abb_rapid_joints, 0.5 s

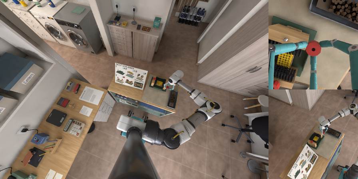R joints 84 46 -102 102 82 -76 -113, 575 -232 149, -1 -1 -100, -99 17 1, 29, tips 0 -20 198, 18 11 199, -17 11 199. Torso joints 506. Base. Camera 29 10 1185, 34 13 -93, 34 -94 -1
MoveAbsJ [83.9,46.5,-101.9,102.2,82.2,-75.8,-112.9], vmax, fine, tool0;
g_MoveTo 28.8;
Set_thumb [0.0,-20.5,198.0];
Set_index [18.4,11.3,198.8];
Set_middle [-17.4,10.6,198.7];
Set_torso [505.9];
Set_base [0.0,0.0,0.0];

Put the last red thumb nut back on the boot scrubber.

MoveAbsJ [83.8,37.0,-100.4,85.7,85.1,-75.8,-154.3], vmax, fine, tool0;
g_MoveTo 14.1;
Set_thumb [0.0,-1.4,191.7];
Set_index [-7.5,-4.8,187.8];
Set_middle [8.5,-5.4,187.7];
Set_base [0.1,-0.2,0.0];
